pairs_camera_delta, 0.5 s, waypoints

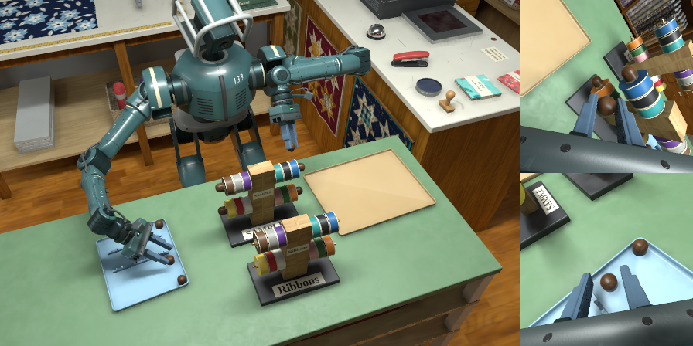R -275 237 1390, 77 50 40, -11 72 -68, 39. L 96 -86 1444, 20 98 4, -56 15 -82, 25. Base. Camera 1219, -1 -69 -73

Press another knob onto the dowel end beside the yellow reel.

R: position x=+1 y=+14 z=+5 rotation rx=-0.4 ry=-3.3 rz=-3.3 | L: grip=-10 | base forward=+0 left=+0 turn_left=+0.0
